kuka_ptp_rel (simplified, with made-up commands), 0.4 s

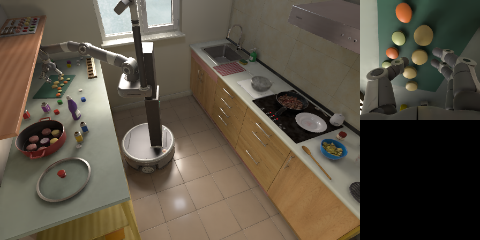R joints 18 68 25 34 -51 95 -46, 815 -143 58, 2 1 -100, 97 23 2, 56, tips 0 -41 176, 30 39 178, 0 39 178, -30 125 157. Torso joints 800. Base. Camera -294 1589 1122, -3 -73 -68, -100 4 0

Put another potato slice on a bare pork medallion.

PTP_REL {A1 -0.72, A2 1.26, A3 -0.62, A4 -1.74, A5 -0.52, A6 1.12, A7 -0.67}
GRIP(56.6)
